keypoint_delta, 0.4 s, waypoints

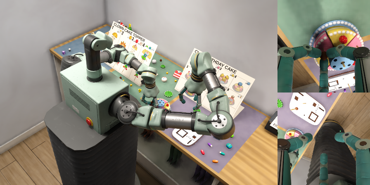R 289 907 912, 0 100 0, -66 0 -75, 53, tips 0 -35 147, 30 17 147, -30 18 146. L 134 1181 1162, 15 99 0, 50 -8 86, 12, tips 0 15 132, 12 -7 132, -12 -6 132. Base. Camera 2018, 3 68 73, 100 -4 0

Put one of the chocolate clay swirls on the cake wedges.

R500500500497500497503500503t500500500i500500500m500500500 L498506502494501490507499510t500498498i496502498m504501497 B500500500
